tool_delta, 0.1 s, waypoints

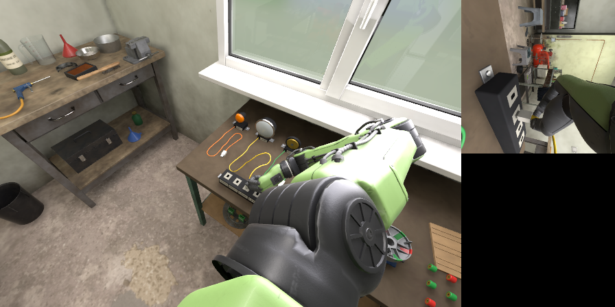R 72 660 409, -71 56 42, -53 -5 -85, 0, tips 15 37 124, 16 54 125, 6 43 73, -10 40 64. Base. Head -54 50. Camera 743, 0 76 64, 100 0 0

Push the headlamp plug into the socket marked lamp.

R505498502503500500500t502515496i503484494m500500496r500500496 B499500501 E501499
